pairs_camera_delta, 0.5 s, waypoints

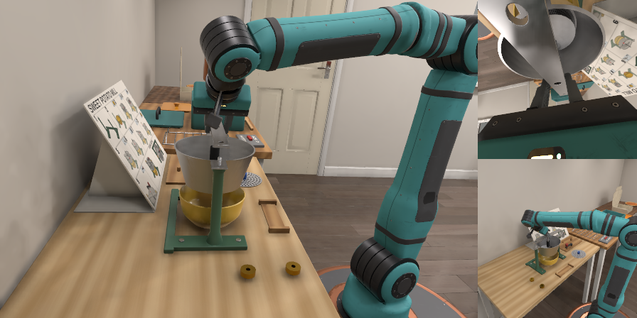R -49 -71 750, -15 50 86, -99 -3 -15, 30. Camera 425, 8 -94 -34

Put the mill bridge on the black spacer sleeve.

position x=-2 y=+8 z=+2 rotation rx=-0.2 ry=+0.7 rz=-0.2 grip=-30
